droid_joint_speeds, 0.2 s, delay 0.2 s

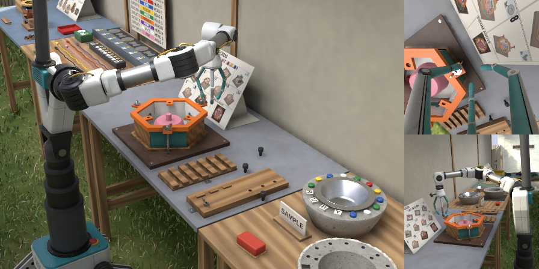R joints 113 33 -109 69 -72 89 -85, 644 -164 146, -1 0 -100, 47 -88 -1, 54, tips 0 -37 200, 27 16 200, -27 16 199. Torso joints 304. Base. Camera -581 -1978 1138, 48 74 -47, 84 -55 -1

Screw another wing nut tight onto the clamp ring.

[0.09, -0.01, -0.02, 0.45, 0.04, -0.09, 0.43, 0.72, 0.000, 0.005, 0.000, 0.000, 0.000, 0.000, 0.000, 0.000, 0.000, -0.003, 0.000, 0.000, 0.00]
